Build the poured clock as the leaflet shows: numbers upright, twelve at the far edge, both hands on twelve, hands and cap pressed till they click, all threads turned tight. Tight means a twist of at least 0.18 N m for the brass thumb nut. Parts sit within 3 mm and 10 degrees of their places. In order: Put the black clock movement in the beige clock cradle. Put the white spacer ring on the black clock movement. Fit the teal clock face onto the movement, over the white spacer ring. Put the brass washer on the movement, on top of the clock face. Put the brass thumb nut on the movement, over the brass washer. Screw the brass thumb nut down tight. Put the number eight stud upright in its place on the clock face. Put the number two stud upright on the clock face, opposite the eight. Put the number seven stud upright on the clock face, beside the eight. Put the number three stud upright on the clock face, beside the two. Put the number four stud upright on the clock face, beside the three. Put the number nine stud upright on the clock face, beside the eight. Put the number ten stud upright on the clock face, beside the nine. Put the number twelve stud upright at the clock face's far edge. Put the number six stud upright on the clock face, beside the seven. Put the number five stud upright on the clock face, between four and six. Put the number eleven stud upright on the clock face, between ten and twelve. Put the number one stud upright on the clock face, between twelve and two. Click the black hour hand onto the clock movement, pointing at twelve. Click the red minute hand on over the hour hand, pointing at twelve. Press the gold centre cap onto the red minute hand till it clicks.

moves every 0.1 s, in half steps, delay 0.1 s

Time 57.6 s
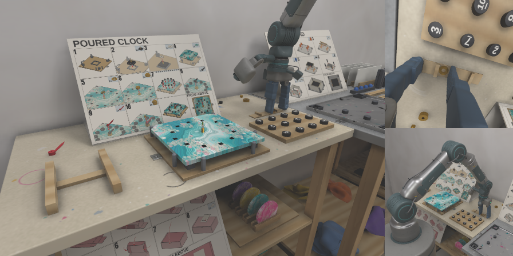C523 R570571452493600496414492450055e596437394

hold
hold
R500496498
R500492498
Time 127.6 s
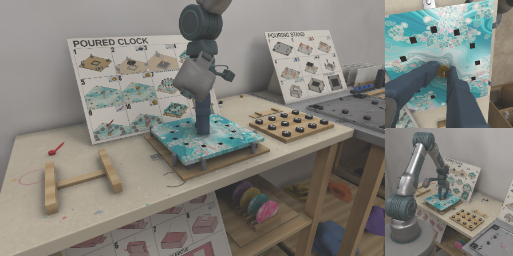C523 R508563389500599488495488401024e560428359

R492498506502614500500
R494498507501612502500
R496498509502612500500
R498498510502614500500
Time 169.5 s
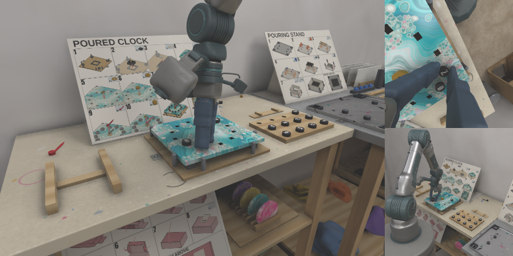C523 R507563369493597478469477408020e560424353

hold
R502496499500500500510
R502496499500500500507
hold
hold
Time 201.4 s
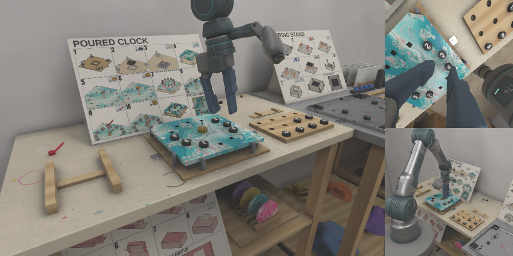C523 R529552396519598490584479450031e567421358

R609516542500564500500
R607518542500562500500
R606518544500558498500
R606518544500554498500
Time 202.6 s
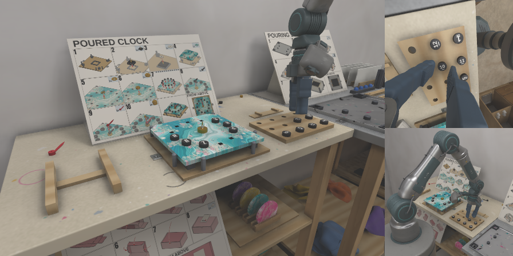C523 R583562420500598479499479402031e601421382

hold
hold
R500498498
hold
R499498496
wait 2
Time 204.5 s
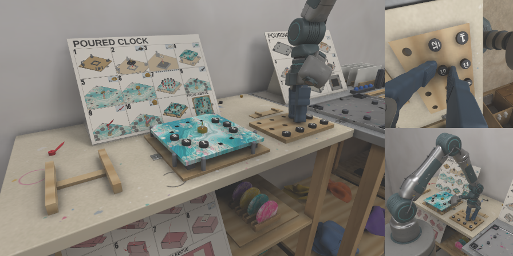C523 R583569420500598479500479402027e600425385

hold
hold
R499502496500500500474
hold
hold
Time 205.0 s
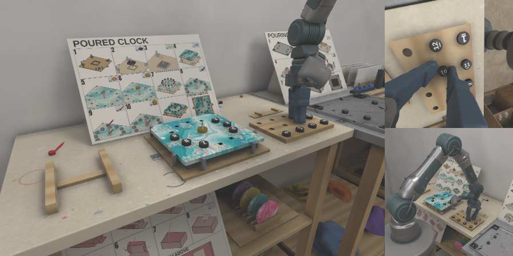C523 R583569420500598480500480402026e599426386

hold
R500500498
hold
hold
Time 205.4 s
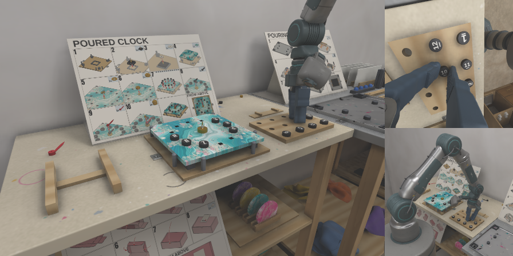C523 R583569420500598479500479402020e599426386

R500494498
R500488498
R501474496
R497466495500498500500
R483464494500492500500
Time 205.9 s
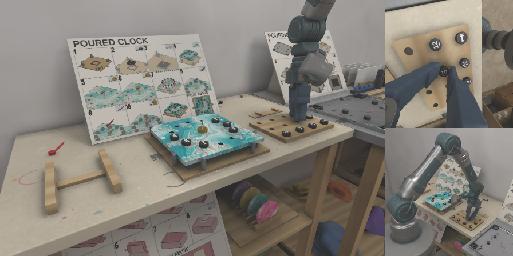C523 R583566420500598479500479402020e600424385

R463468491500482500500
R430474482500466500500
R403478475500454500500
R388480471500448500500
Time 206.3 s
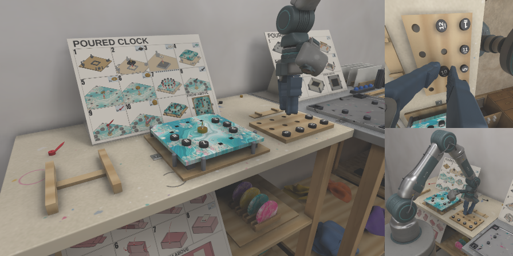C523 R572560418504598480518479404020e596421380

R386480471500448500500
R386482471500450500500
R386482469500454502500
R386482469500456502500
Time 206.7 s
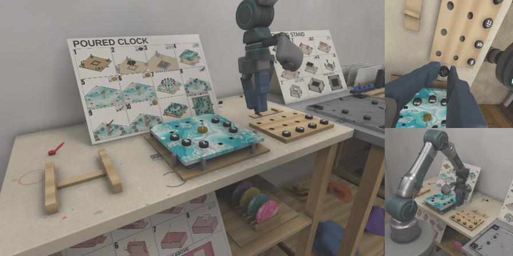C523 R548557411512598483552479417020e581423373

R386482469500458502500
R384482468500458500500
R386484469500458500500
R386486469500454500500
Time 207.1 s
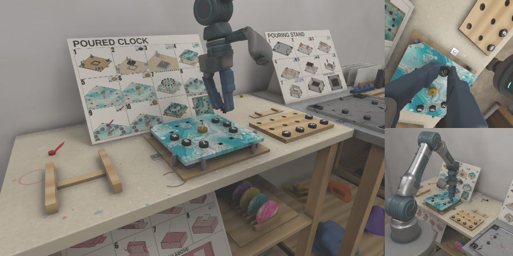C523 R523553405517598487575478438020e567427366

R389494465500448502500
R394506461500438502500
R404518457500430502500
R427520461500442500500
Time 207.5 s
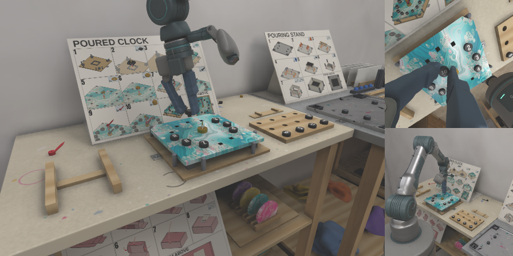C523 R500553397522597494594478475020e554435360

R453514474500460500500
R480504489500480502500
R497500497
R504498501500500502500
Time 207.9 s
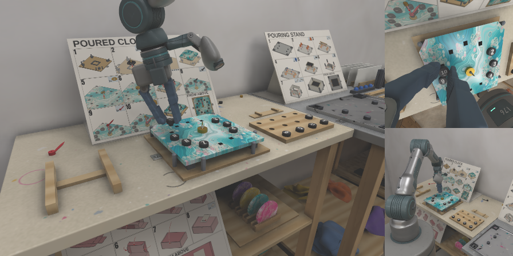C523 R491556392523597500597477500020e547441355

hold
hold
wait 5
R504496501
hold
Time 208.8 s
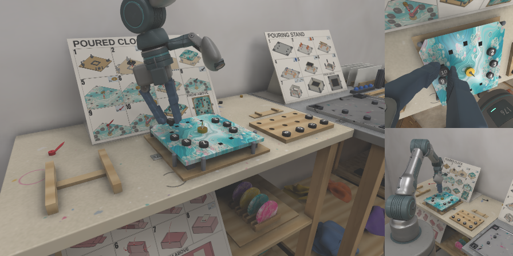C523 R491556392522598500598478500020e547441355

hold
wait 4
R502508499
R503518497500498498500
R503526497
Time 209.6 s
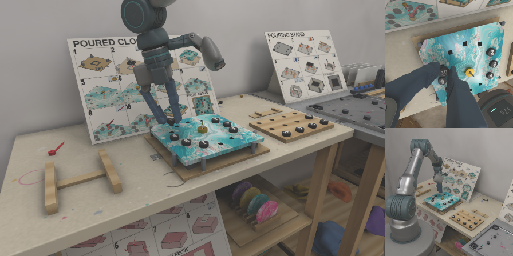C523 R491557392522598500598478500020e547441355

R501526496
R502520499
R502510499
R502502500
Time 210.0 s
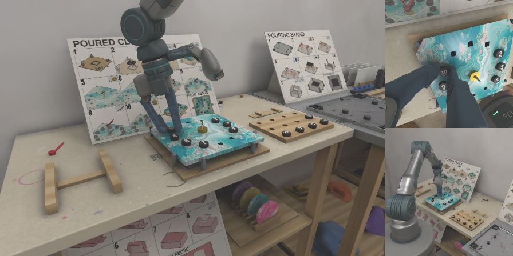C523 R491563392523597500597477501020e545444355

hold
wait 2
R502498499500500500510
R502498499500500500507
hold
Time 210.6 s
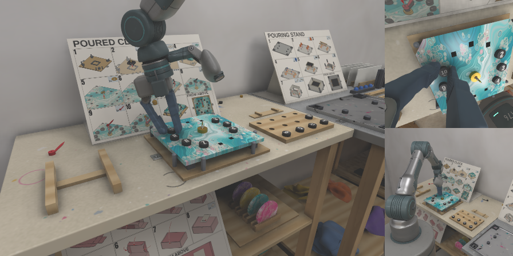C523 R491563392523597500597477501021e545445355

hold
hold
hold
hold
hold
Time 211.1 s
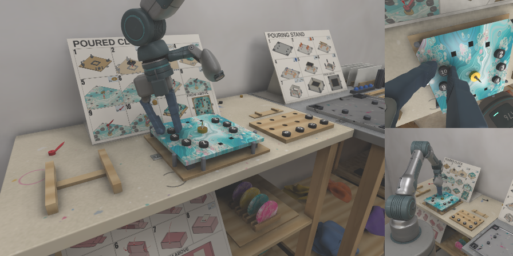C523 R491562392523597500597477501027e545444355

R504498499
R504496499
R506486500
R510476502500500500504
R525468515500506500500
R546470528500516500500
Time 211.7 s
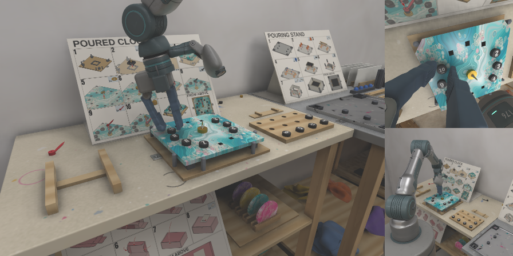C523 R492560392523597500597477500027e546442355

R571476547502524500500
R591482556502530500500
R604488554500532502500
R610494545500530502500
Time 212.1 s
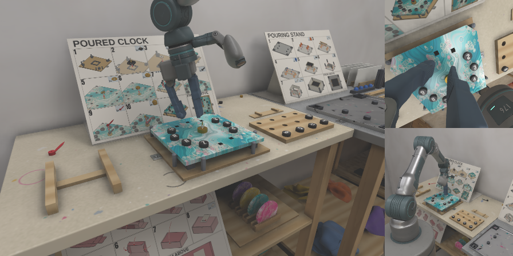C523 R508555403522598497596478482031e554435360

R615498536500528500500
R616502530500528498500
R617504528500528498500
R617504528500526500500
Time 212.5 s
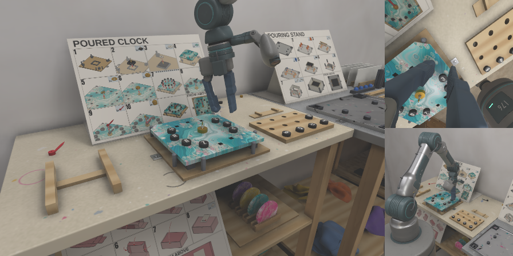C523 R532556411520598492590479462031e567428367

R615506525500522500500
R615506525500518498500
R615508525500514498500
R617510528500514498500
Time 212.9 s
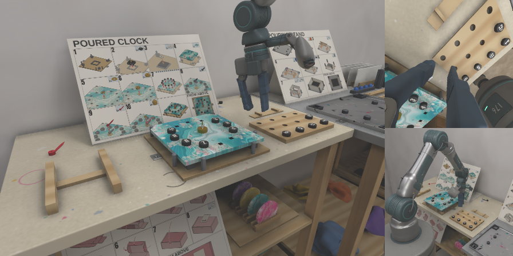C523 R556558417518598489583479448031e580423373

R617510526500514498500
R615510525500514498500
R613510527502514499500
R607510525502512499500
